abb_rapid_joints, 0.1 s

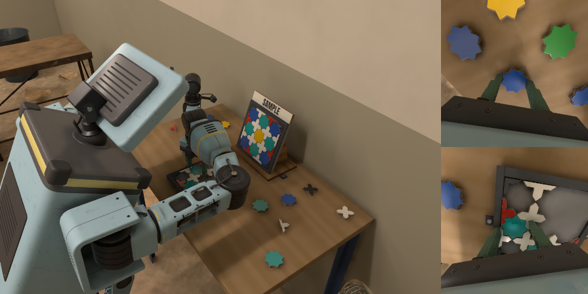R joints 117 3 -82 88 86 -97 62, 472 58 34, 0 0 -100, 37 -93 0, 59. L joints 126 42 -98 75 95 -86 -7, 616 315 18, 0 0 -100, -63 -78 0, 52. Torso joints 345. Base. Camera -11 -806 878, 45 66 -60, 83 -56 0
T_ROB_R: MoveAbsJ [117.4,3.5,-82.5,87.6,85.8,-96.8,61.9], vmax, fine, tool0;
T_ROB_R: g_MoveTo 59.5;
T_ROB_L: MoveAbsJ [126.4,42.2,-98.5,74.8,95.0,-85.9,-6.5], vmax, fine, tool0;
T_ROB_L: g_MoveTo 51.9;
Set_torso [344.5];
Set_base [0.0,0.0,0.0];

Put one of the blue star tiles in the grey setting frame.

T_ROB_R: MoveAbsJ [117.5,3.5,-82.3,87.6,85.9,-97.0,61.9], vmax, fine, tool0;
T_ROB_R: g_MoveTo 66.5;
T_ROB_L: MoveAbsJ [126.5,42.2,-98.4,74.8,95.1,-86.1,-6.5], vmax, fine, tool0;
T_ROB_L: g_MoveTo 46.8;
Set_base [0.2,0.0,0.0];
